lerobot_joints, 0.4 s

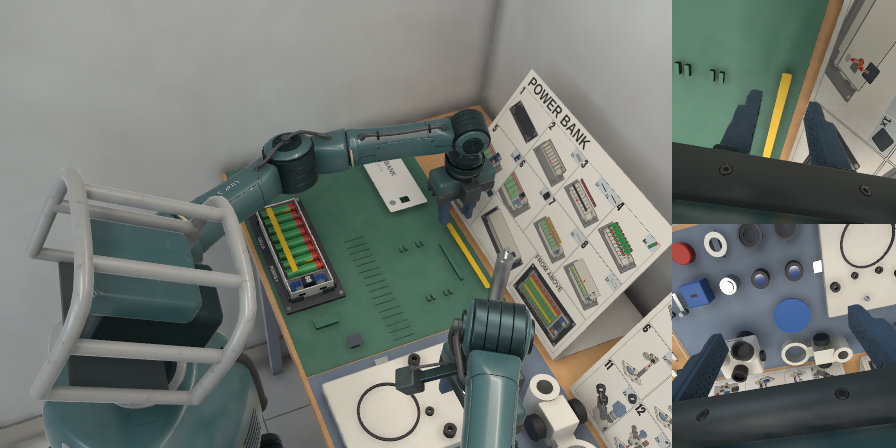R joints 141 42 -109 104 -50 98 -122, 376 -178 270, 0 0 -100, 0 100 0, 110. L joints 88 29 -79 47 81 -96 -73, 621 295 53, 0 1 -100, 100 0 0, 40. Torso joints 246. Base. Camera 85 -511 1125, 23 61 -76, 93 -36 -1
{"right_j1.pos": 141.3, "right_j2.pos": 41.8, "right_j3.pos": -109.4, "right_j4.pos": 103.9, "right_j5.pos": -50.4, "right_j6.pos": 97.7, "right_j7.pos": -121.8, "right_grip.pos": 100, "left_j1.pos": 87.7, "left_j2.pos": 29.1, "left_j3.pos": -78.6, "left_j4.pos": 46.9, "left_j5.pos": 81.1, "left_j6.pos": -96.3, "left_j7.pos": -72.7, "left_grip.pos": 36, "t1.pos": 246.5, "forward.pos": 0.0, "left.pos": 0.0, "turn_left.pos": 0.0}

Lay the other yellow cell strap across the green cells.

{"right_j1.pos": 141.6, "right_j2.pos": 41.6, "right_j3.pos": -109.2, "right_j4.pos": 103.2, "right_j5.pos": -50.0, "right_j6.pos": 98.3, "right_j7.pos": -122.0, "right_grip.pos": 100, "left_j1.pos": 87.6, "left_j2.pos": 25.6, "left_j3.pos": -81.9, "left_j4.pos": 48.6, "left_j5.pos": 83.3, "left_j6.pos": -94.1, "left_j7.pos": -67.2, "left_grip.pos": 18, "t1.pos": 241.8, "forward.pos": -0.1, "left.pos": 0.0, "turn_left.pos": 0.0}
